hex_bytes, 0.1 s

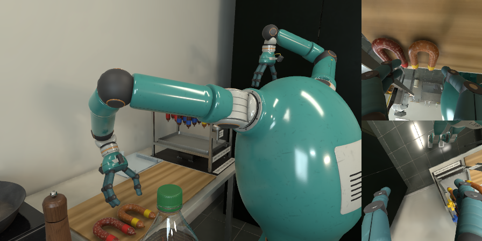R 417 102 1244, 0 100 0, -83 0 -55, 126, tips 0 -75 146, 12 74 147, -12 74 147. L -168 430 737, 41 81 -41, 61 9 79, 82, tips 0 50 145, 12 -49 147, -12 -49 147. Base. Camera 504, 0 23 97, 100 -1 0

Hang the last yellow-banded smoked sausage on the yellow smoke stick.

8008008008008008000008008008008008008008008008008278138687EE8007EA5A1800800800800800800800800800800800800
